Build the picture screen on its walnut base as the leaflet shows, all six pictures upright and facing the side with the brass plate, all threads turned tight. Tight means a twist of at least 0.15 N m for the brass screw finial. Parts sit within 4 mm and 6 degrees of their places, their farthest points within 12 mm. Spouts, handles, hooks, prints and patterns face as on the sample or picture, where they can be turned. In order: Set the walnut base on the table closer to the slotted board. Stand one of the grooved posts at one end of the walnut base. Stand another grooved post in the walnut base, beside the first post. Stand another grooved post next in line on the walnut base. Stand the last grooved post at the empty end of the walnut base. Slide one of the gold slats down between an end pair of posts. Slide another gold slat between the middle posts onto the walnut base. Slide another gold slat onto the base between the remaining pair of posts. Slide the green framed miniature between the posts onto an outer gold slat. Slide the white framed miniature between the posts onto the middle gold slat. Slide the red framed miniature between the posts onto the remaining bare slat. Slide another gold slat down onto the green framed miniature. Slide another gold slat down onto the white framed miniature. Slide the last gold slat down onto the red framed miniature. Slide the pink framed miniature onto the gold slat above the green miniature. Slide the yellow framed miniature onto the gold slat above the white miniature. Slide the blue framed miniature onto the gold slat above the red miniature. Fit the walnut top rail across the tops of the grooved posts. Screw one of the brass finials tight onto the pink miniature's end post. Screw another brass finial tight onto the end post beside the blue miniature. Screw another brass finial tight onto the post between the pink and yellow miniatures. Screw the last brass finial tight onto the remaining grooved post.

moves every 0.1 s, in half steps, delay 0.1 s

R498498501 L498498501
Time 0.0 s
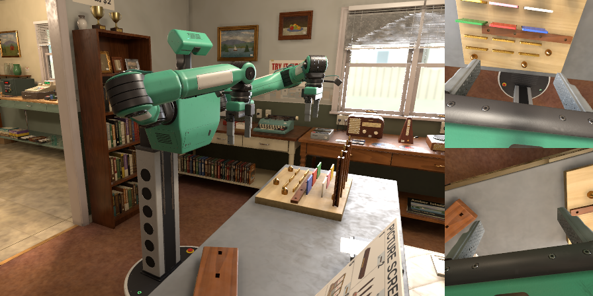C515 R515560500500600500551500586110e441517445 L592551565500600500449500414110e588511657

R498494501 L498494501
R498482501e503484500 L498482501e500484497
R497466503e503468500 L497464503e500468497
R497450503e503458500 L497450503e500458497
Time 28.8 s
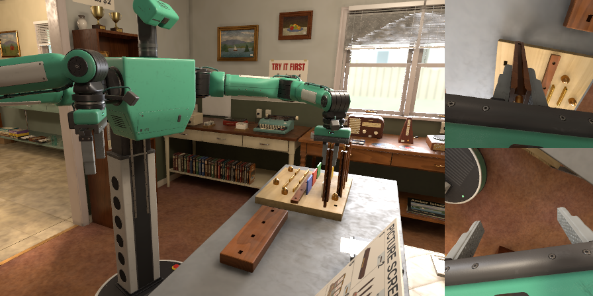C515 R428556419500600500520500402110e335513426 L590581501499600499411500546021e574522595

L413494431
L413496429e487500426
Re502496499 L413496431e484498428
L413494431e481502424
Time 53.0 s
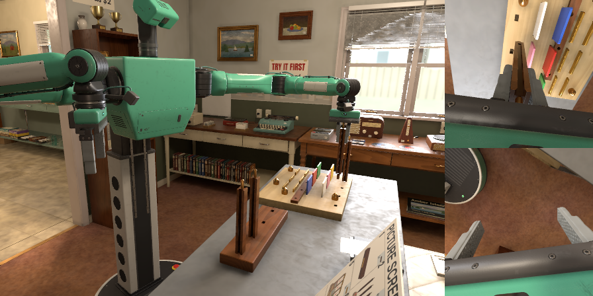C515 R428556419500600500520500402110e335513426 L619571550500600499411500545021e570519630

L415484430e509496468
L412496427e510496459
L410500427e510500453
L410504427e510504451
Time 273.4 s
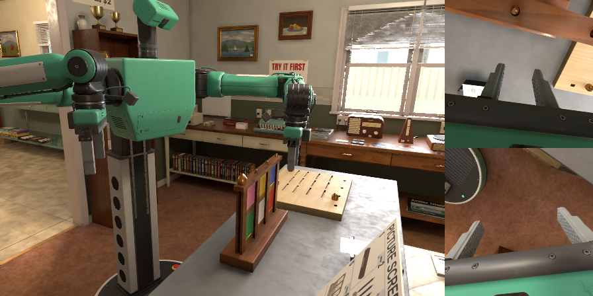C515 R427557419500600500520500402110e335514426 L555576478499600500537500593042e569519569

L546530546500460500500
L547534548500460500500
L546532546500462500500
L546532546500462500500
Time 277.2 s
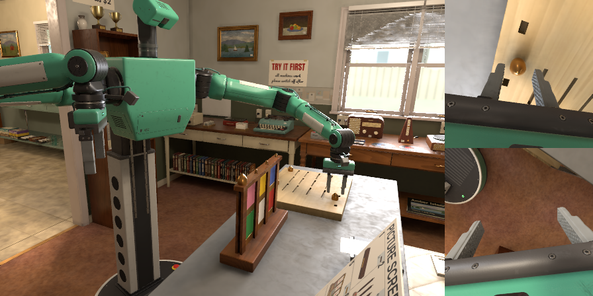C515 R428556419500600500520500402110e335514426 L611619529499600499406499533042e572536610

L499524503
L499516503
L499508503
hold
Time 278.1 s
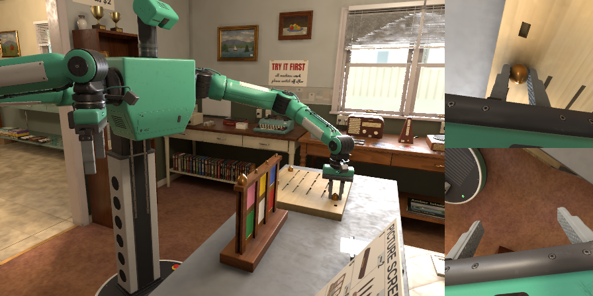C515 R428556419500600500520500402110e335514426 L611624529499600499406499534024e571539609

hold
hold
L498480501
L496464499500496500500
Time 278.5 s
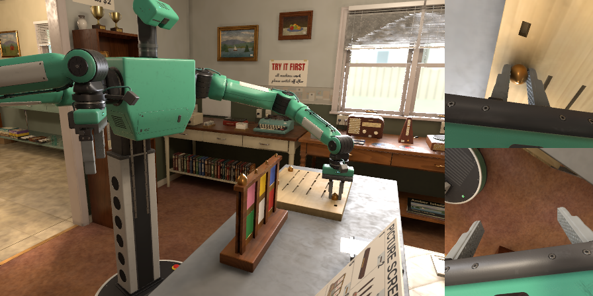C515 R428556419500600500520500402110e335514426 L611624529500600499406500534024e572539609

L491462499500490500500
L484470497500482500500e503484501
L477470493500474500500
L472468490501468502500
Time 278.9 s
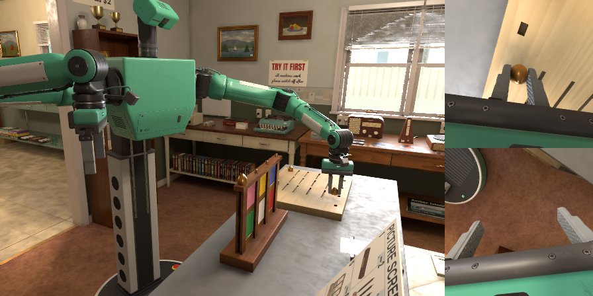C515 R428556419500600500520500402110e335514426 L610618529500600499404500527024e572536611

L469468489499464503500
L469468487498462501500
L467468489500462500500
L467466489500462500500
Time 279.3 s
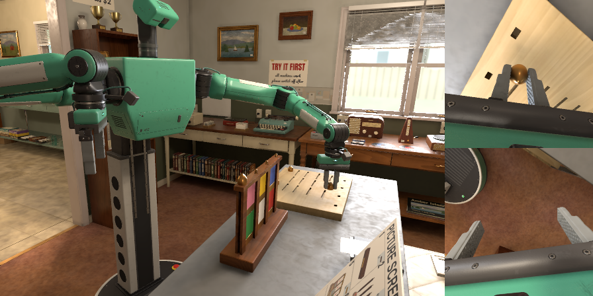C515 R428556419500600500520500402110e335514426 L604611526499600499400499502024e572534612

L467466489500462500500
L467466487500460500500e503486495
L467468487500462500500e503486491
L467468489501462502500e502488493
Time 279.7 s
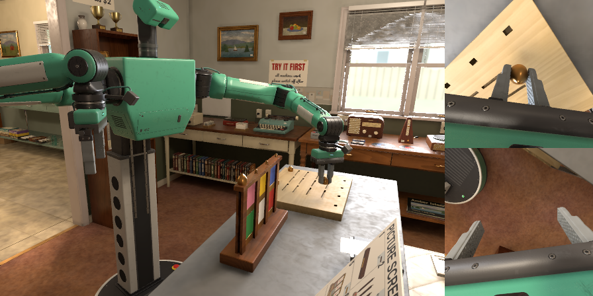C515 R428556419500600500520500402110e335514426 L597605524500600499404500474024e572531613

L467468489501462502500
L467466489500462500500
L467466487500462500500
L467466489498462501500
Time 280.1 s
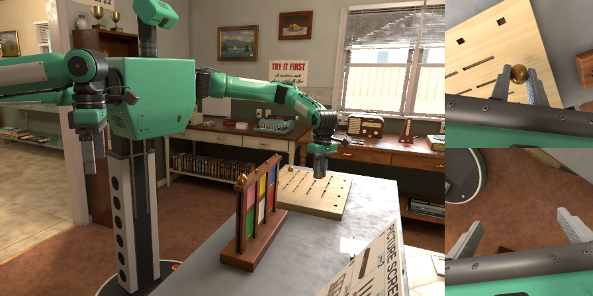C515 R428556419500600500520500402110e335513426 L589597521500600500417500445024e573529612

L467468489500462500500
L467468489500462500500
L467466487500462500500
L467466489498462501500e503484489
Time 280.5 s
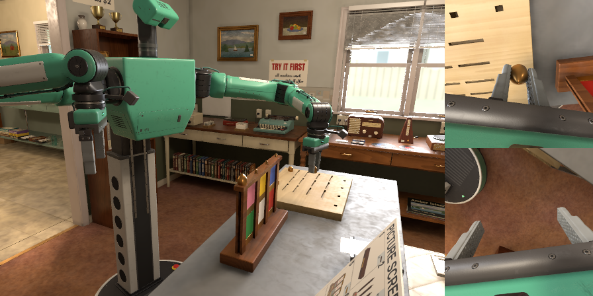C515 R428556419500600500520500402110e335513426 L582591518500600500435500424024e573527611

L467468489500460500500e502488487
L467468489501462502500e502488487
L467468489501462502500e502494485
L467468489500462500500e502492485
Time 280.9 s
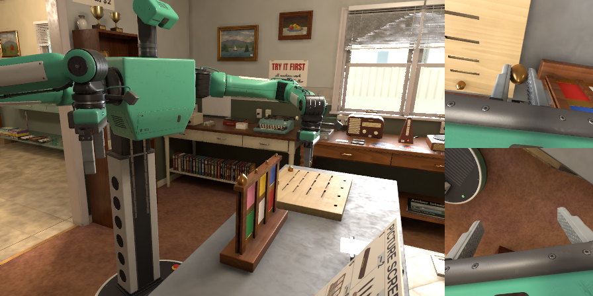C515 R428556419500600500520500402110e335513426 L577585516500600500456500410024e574525609

L467466489500462500500
L467466489500462500500
L469466489500462500500
L467468487498462501500
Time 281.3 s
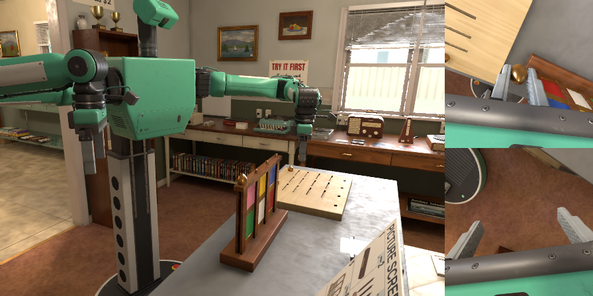C515 R428556419500600500520500402110e335513426 L569577513500600500486500401024e574523606

L467468489498462501500
L468468491500462500500
L467466489501462502500
L467468489501462502500e500482475
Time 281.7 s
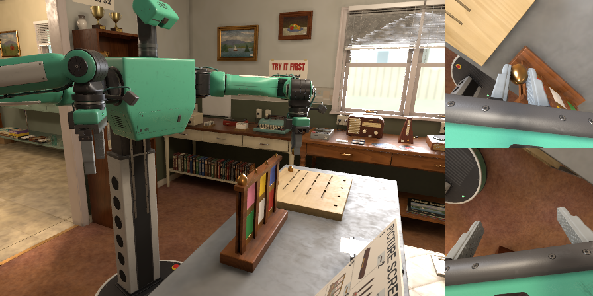C515 R428556419500600500520500402110e335513426 L563572510500600500511500401024e574521603

L467472489500462500500
L467478489500462500500
L467484489500462500500
L468492491500462500500
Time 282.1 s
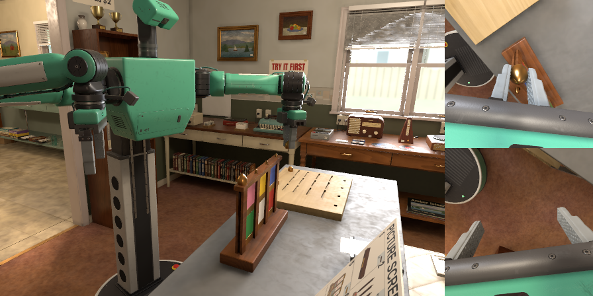C515 R427556419500600500520500402110e335514426 L555566507499600500541501409024e574518598

L470494491500464500500
L472496490498466501500
L475496493498470501500
L480496496500478500500
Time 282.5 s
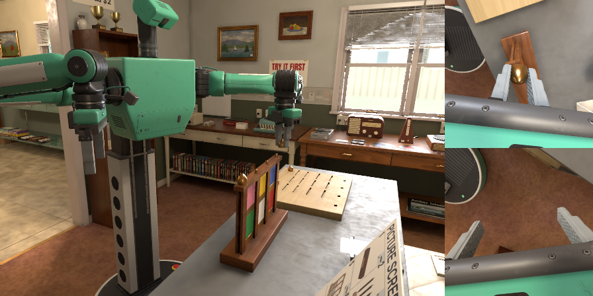C515 R427556419500600500520500402110e335514426 L550565505500600500561500421024e574518595

L487496498501484502500
L491498499500490500500
L496498501500494500500
hold
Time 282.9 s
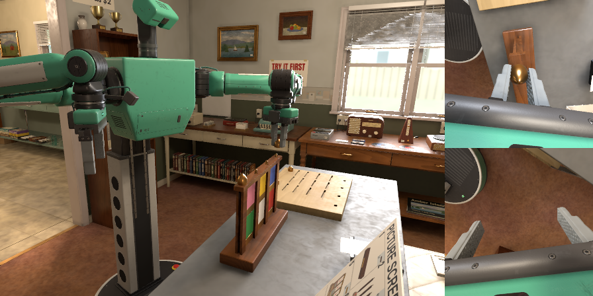C515 R427556419500600500520500402110e335514426 L547565504499600500571501430024e574518593

hold
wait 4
L499500504
hold
hold
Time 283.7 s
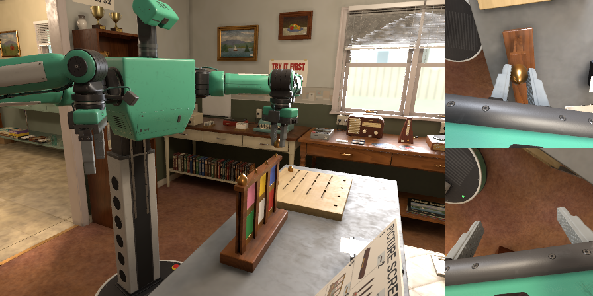C515 R427556419500600500520500402110e335514426 L547565504499600500572501430024e574518593

hold
L497510497
L493522492
L491526492e499508490
Re503500497 L495520497e500506494
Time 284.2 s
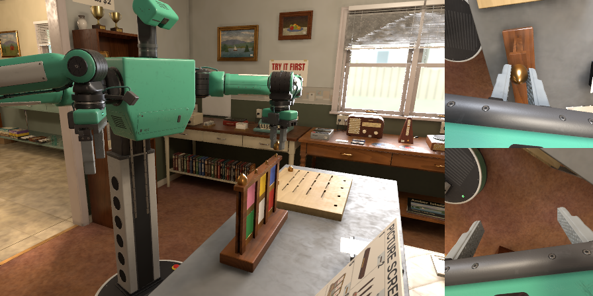C515 R427556419500600500520500402110e335513426 L546568502499600501572501430024e573520591

L496518501e500508500
L499516503500502500500e501510497
Re505500496 L501506502498524501500e501498497
L499504504500552500500
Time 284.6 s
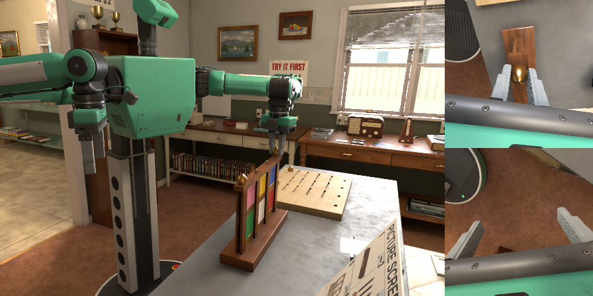C515 R427557419500600500520500402110e335514426 L546572502499600500570501429024e573521591

L499500503499582498500
L499500503500604500500
L501500502500612500500
L501498502500614500500
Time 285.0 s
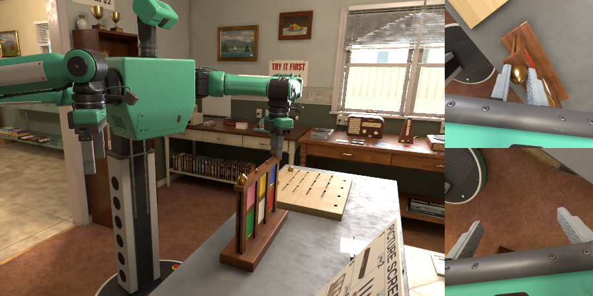C515 R427556419500600500520500402110e335513426 L545572502499600500514500401024e573521591

L499498504500614500500e499498498
Re501502497 L499498504500614500500
L499498504499614498500e499496498
Re503506497 L499498503499614498500
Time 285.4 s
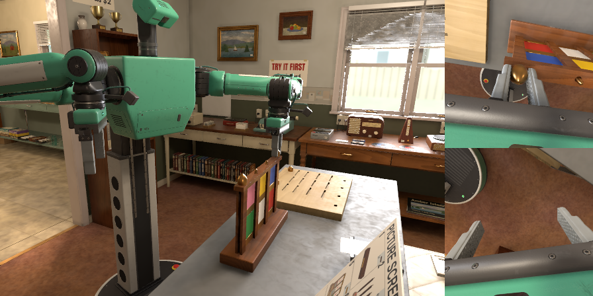C515 R428556419500600500520500402110e335513426 L545572502499600500445500417024e573521591

L501500502500614500500e500492494
Re506504498 L501500502502614499500
L501500502499614498500
L499500504499614498500
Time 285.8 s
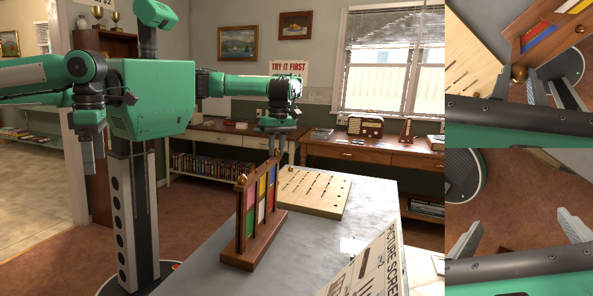C515 R427557419500600500520500402110e335514426 L545572502499600501401499485024e573520591

L499500504499614498500
L499500504499614498500
L499498504500614500500
L501498504500614500500
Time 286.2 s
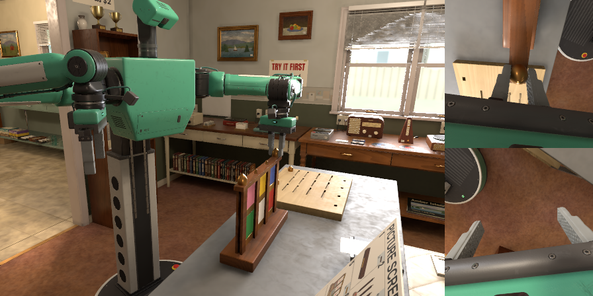C515 R427556419500600500520500402110e335513426 L545572502499600500422499563024e573520591

L501498504499614498500e500498500
Re503502497 L499498504499614498500
L499498504499614498500e500496500
Re503506497 L499498504500616500500
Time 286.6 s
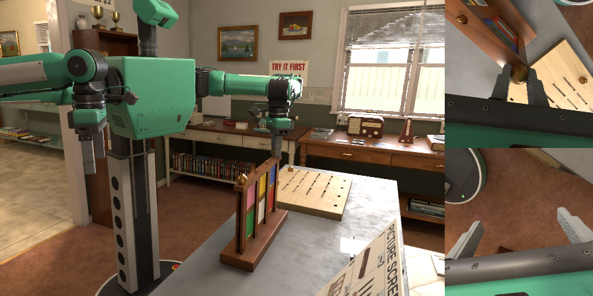C515 R428556419500600500520500402110e335513426 L545572502500600500494500600024e573521591

L501498504500616500500e500498500
L499498504500614500500
L499500504500612500500
L499500504499610498500e501496497
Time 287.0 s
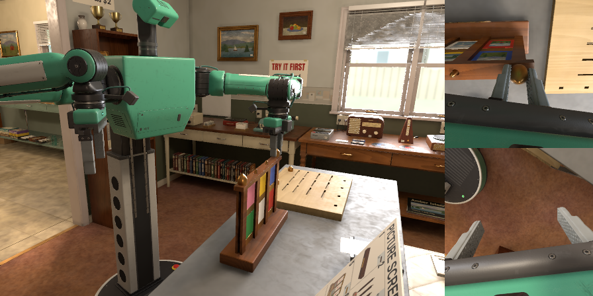C515 R428556419500600500520500402110e335512426 L545572502499600500570500571024e573520591

Re503510497 L501498504500594500500
L501500504500572500510
L501500502500540500500
L499498504
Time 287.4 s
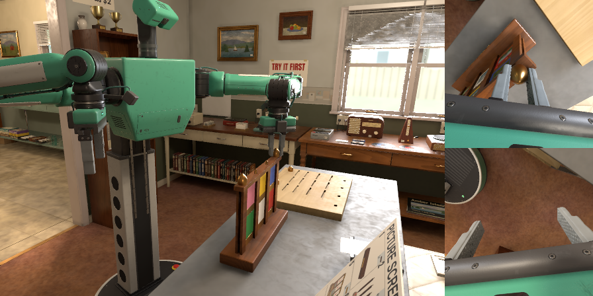C515 R427556419500600500520500402110e335514426 L545572502500600500599500511032e574519592

L499496503500502500500
L499498503500496500500
L499498503500472500500
L501498504500444500500
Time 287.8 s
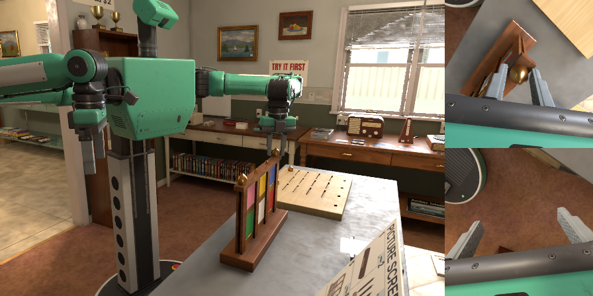C515 R427556419500600500520500402110e335514426 L545572502499600500600501506034e574519592

L501498504500416500500
L499498503500398500500
L499498503500388500500e499502498
Re504496499 L499498503500386500500
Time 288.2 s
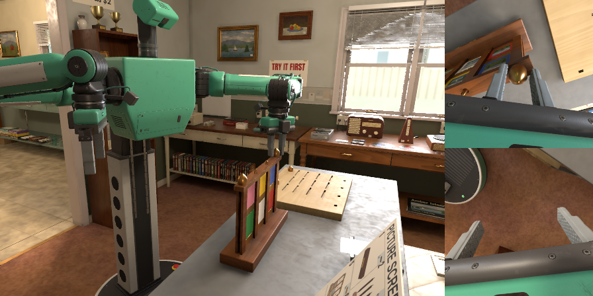C515 R427556419500600500520500402110e335514426 L545572503500600500582500557034e574520592

L499500503500386500500e501496496
Re505508496 L499502503500386500500
L501494502500386500500e500498500
L499496504500386500500
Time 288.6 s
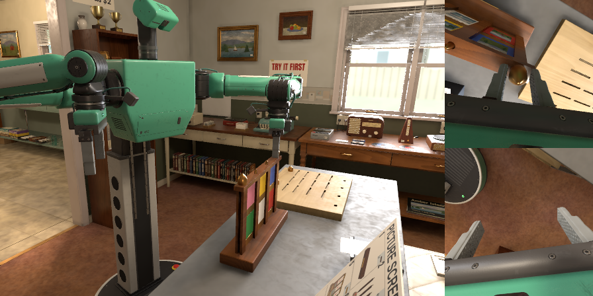C515 R427556419500600500520500402110e335514426 L545572502500600500512500599034e574519591

L499502504500386500500
L501498502500386500500e499500496
Re506498498 L501500502501386502500
L499498503500386500500e501496497
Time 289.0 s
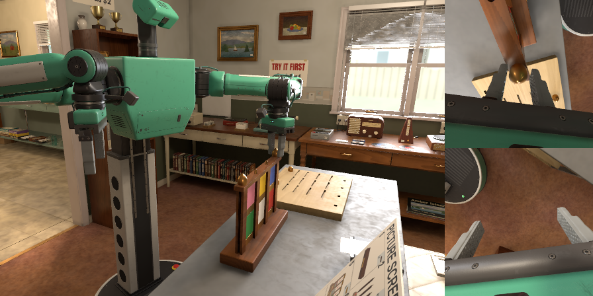C515 R428556419500600500520500402110e335512426 L545572502500600500427499569034e573521591

Re505510496 L499500503500386500500
L501494502500386500500
L499498503500386500500
L499502504500386500500
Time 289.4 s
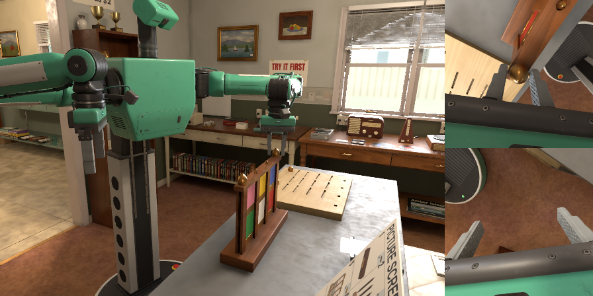C515 R428556419500600500520500402110e335513426 L545572502500600500400500503034e574519591

L501498502500386500500
L501498502500384500500
L499498503500386500500
L499498503498386501500e499500498
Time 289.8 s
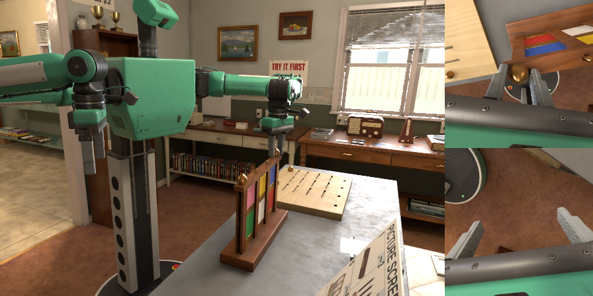C515 R427556419500600500520500402110e335513426 L545572502500600501431500428034e573521591

L499498504498386501500
L499498504500384500500
L499500503501386502500e499502498
Re501502497 L501498502500390500500
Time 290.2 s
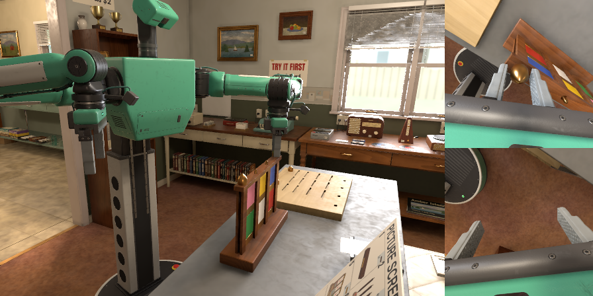C515 R427556419500600500520500402110e335513426 L545572502499600500518500402034e573521591

L501498502500406500500e500500500
Re506502498 L499500503500426500500
L501496502500458500500e500496500
Re505508496 L499500504500484500500
